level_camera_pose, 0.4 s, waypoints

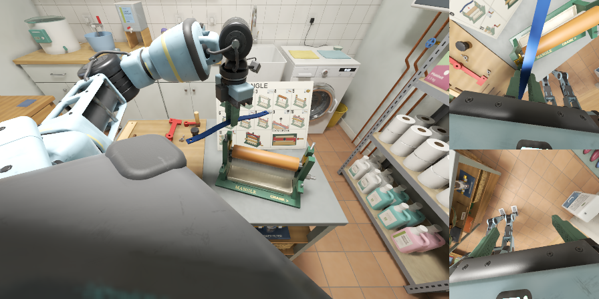R 413 247 -151, -1 100 0, 71 0 -70, 110. L 22 300 417, -1 100 -1, 52 0 -86, 17. Base. Head 45 46. Camera 575, 0 72 70, 100 0 0
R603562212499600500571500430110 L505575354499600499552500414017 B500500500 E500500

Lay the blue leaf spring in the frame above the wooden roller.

L524575350499600500500500400009
